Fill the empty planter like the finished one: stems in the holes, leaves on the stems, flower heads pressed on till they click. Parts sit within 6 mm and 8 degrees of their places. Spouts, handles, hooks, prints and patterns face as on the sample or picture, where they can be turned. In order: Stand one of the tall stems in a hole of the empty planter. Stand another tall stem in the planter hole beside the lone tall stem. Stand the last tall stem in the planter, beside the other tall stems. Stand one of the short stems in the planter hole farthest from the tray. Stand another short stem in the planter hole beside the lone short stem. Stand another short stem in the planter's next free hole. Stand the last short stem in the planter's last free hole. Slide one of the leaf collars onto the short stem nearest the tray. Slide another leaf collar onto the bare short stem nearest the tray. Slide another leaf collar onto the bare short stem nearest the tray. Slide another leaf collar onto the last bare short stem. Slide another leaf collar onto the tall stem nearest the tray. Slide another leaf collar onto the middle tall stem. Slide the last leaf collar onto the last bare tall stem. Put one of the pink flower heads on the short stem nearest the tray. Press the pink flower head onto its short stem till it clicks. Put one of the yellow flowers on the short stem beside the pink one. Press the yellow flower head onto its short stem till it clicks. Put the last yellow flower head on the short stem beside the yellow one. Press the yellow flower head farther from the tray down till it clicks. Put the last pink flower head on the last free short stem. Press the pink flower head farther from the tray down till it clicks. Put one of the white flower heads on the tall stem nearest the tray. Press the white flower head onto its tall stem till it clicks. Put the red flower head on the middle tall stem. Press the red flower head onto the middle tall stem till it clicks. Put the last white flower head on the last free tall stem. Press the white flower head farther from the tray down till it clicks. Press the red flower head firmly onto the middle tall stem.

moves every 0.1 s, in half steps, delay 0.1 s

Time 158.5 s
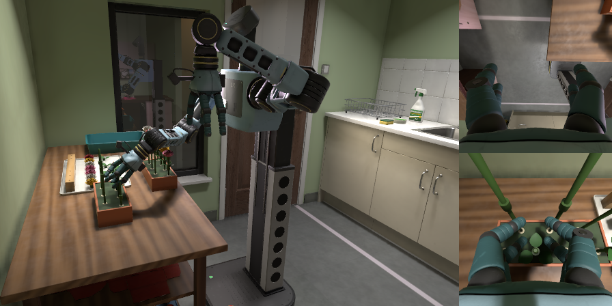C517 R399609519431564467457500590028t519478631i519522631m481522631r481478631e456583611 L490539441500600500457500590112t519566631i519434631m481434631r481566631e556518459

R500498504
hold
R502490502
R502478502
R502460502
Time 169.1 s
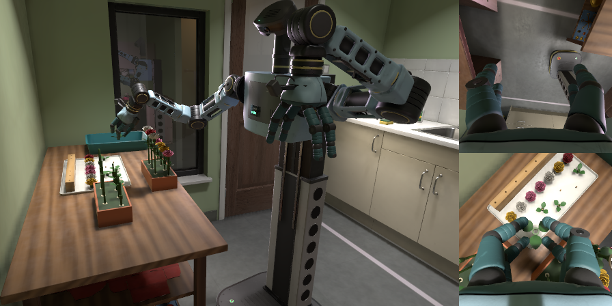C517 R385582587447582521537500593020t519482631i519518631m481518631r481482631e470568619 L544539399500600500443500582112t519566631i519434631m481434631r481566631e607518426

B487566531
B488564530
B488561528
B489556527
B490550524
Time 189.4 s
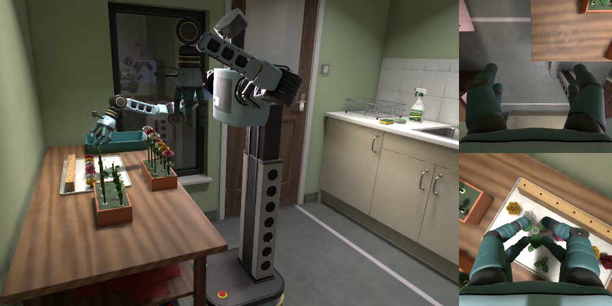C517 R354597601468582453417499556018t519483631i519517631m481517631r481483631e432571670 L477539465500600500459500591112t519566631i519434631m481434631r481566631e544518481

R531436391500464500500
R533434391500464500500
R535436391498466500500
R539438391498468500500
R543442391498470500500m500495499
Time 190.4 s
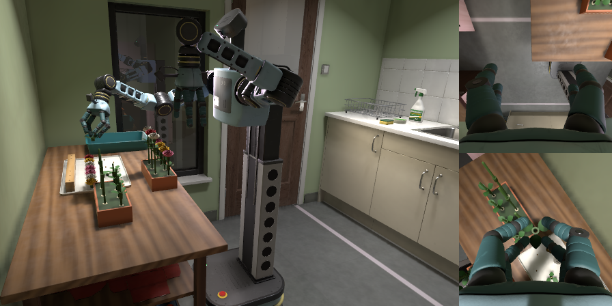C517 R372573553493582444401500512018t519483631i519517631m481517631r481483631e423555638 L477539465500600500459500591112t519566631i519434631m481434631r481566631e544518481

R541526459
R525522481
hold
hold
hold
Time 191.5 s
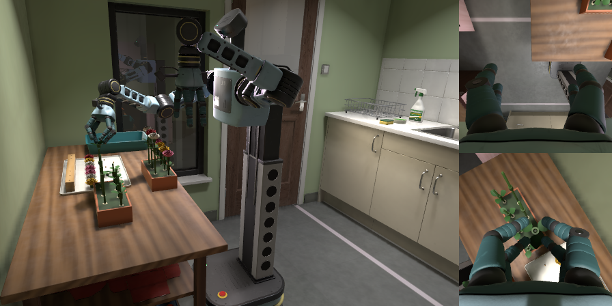C517 R380577543496582443400500508018t519483631i519517631m481517631r481483630e426558633 L477539465500600500459500591112t519566631i519434631m481434631r481566631e544518481

hold
Rr500506499
hold
R502498504
Rm500493498r500506499
hold
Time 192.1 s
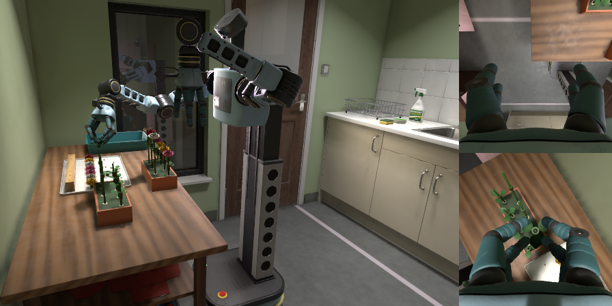C517 R380577543496582443400500508018t519483631i519517631m481517631r481483631e426558633 L477539465500600500459500591112t519566631i519434631m481434631r481566631e544518481

hold
R502500502500502500500
R502502502500504500500
hold
R502502502500504500500m500494498
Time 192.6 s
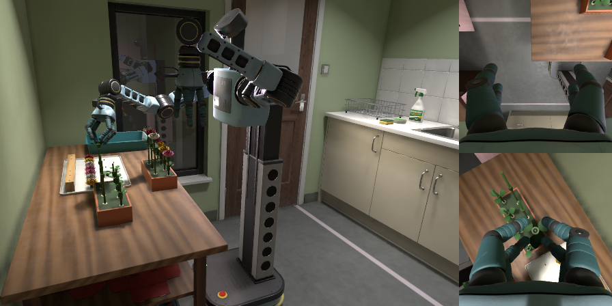C517 R381577543495582443400500509018t519483631i519517631m481517631r481482632e426558633 L477539465500600500459500591112t519566631i519434631m481434631r481566631e544518481

R502502502500504500500
R502506502
R502510502r500507497
R502516502
R502524502
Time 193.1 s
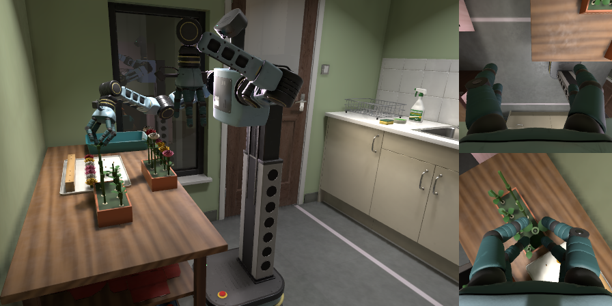C517 R381579543494582443401500511018t519483631i519517631m481517631r481483631e427559633 L477539465500600500459500591112t519566631i519434631m481434631r481566631e544518481

R502532502
R502540504
R502544504
R500546504
R500540504
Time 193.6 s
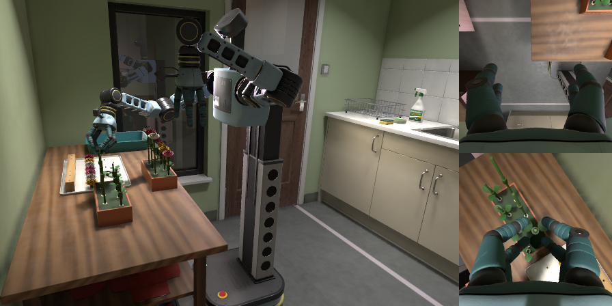C517 R381587543494582443401500511018t519483631i519517631m481517631r481483631e428562634 L477539465500600500459500591112t519566631i519434631m481434631r481566631e544518481

R502526504
hold
Rr500507498
R502498502
hold
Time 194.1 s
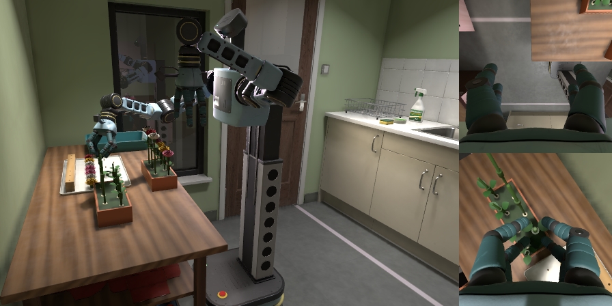C517 R381591543494582443401500511018t519483631i519517631m481517631r481483631e429564634 L477539465500600500459500591112t519566631i519434631m481434631r481566631e544518481

Rt500495500i500505500m500499498r500501498
Rm500500498r500500499
Rm500501498r500499499
Rm500501499
Rm500501500r500499500
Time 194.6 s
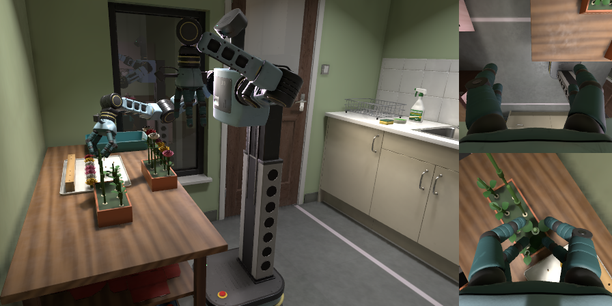C517 R381591543494582443401500511027t519478631i519521631m481519630r481482630e429564634 L477539465500600500459500591112t519566631i519434631m481434631r481566631e544518481

Rm500502501r500498500
Rm500503501r500497501
hold
Rm500502501r500498501
hold
R502492504
R502480504
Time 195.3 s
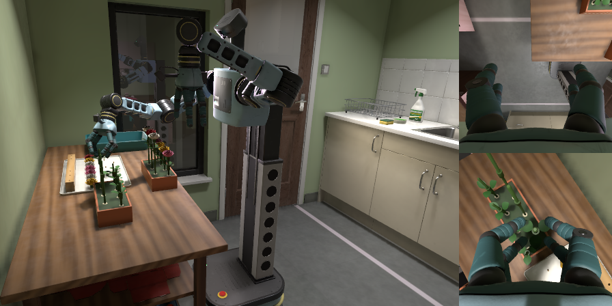C517 R381591543494582443401500511028t519478631i519522631m481522631r481478631e429564634 L477539465500600500459500591112t519566631i519434631m481434631r481566631e544518481

R500462504
R500442502e484472498
R496430512
R487432536
R474448565i500501500r500499500
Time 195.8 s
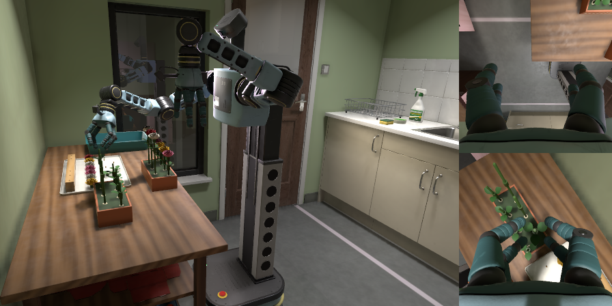C517 R380581544494582443401500511028t519478631i519522631m481522631r481478631e427560634 L477539465500600500459500591112t519566631i519434631m481434631r481566631e544518481

R461476593
R457508611
R456536619
R464558617
R471572613500500500500
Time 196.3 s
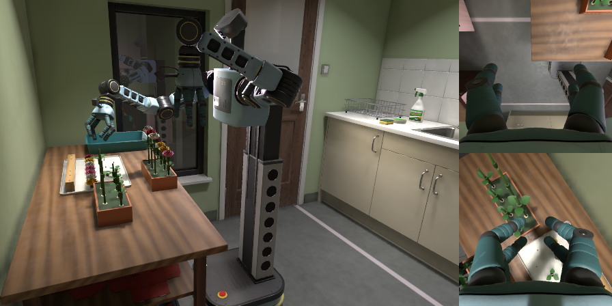C517 R371580564494582443401500511028t519478631i519522631m481522631r481478631e424561646 L477539465500600500459500591112t519566631i519434631m481434631r481566631e544518481

R479578611
R483578610
R487580612
R489578612500498500500
R491576614
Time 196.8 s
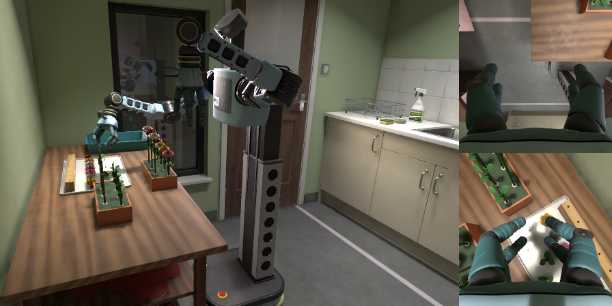C517 R367597588494582443401500511028t519478631i519523631m481522631r481478631e429569663 L477539465500600500459500591112t519566631i519434631m481434631r481566631e544518481

R490574616
R492572616
R492568618
R494566618
R495562614
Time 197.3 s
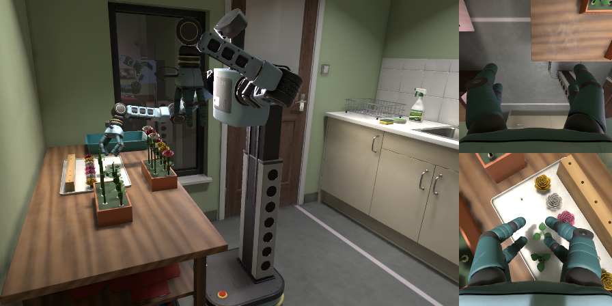C517 R364613613494582442401500510028t519478631i519523631m481522631r481478631e436573677 L477539465500600500459500591112t519566631i519434631m481434631r481566631e544518481

R497556600
R498548576
R498536550
R499522524
hold
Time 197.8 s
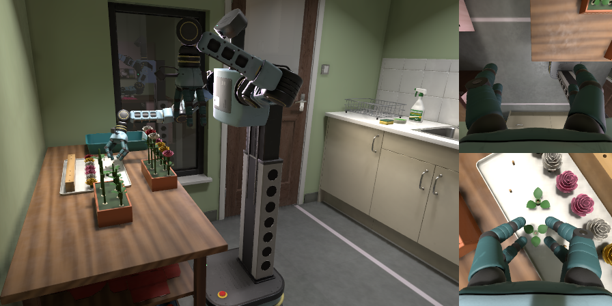C517 R363624631494582442401500510028t519478631i519523631m481522631r481478631e440573684 L477539465500600500459500591112t519566631i519434631m481434631r481566631e544518481

hold
R502498502
hold
R502498502
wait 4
R502518500500498502500
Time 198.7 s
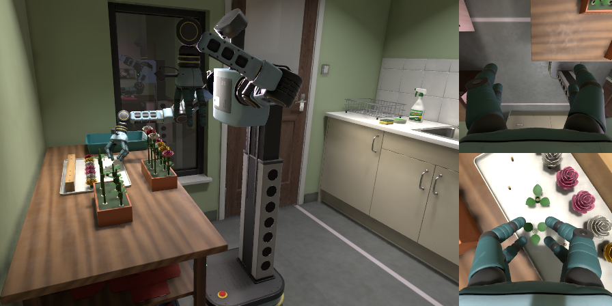C517 R363625631494582443401500511028t519478631i519523631m481522631r481478631e440573684 L477539465500600500459500591112t519566631i519434631m481434631r481566631e544518481

R502536498
R502550498
R502548498
R504532500
hold
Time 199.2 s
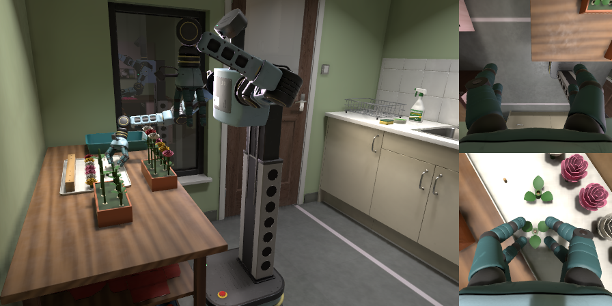C517 R363633631494582443400500510028t519478631i519523631m481522631r481478631e440575681 L477539465500600500459500591112t519566631i519434631m481434631r481566631e544518481

R502504502
hold
Rt500504500i500496500m500495500r500505500
R502498500
Rt500504500i500496500r500505500
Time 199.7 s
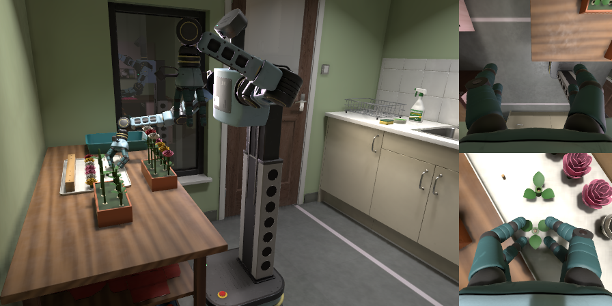C517 R363634631494582443400499510025t519480631i519521631m481520631r481479631e440575680 L477539465500600500459500591112t519566631i519434631m481434631r481566631e544518481

Rt500501500m500497499r500503499
hold
hold
hold
hold
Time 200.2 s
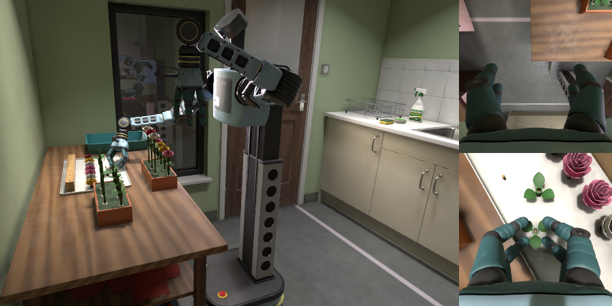C517 R363634631494582443400499510020t519482631i519518631m481518631r481482631e440575680 L477539465500600500459500591112t519566631i519434631m481434631r481566631e544518481

hold
hold
R502498500
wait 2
R502500500
R502496500
R502492500
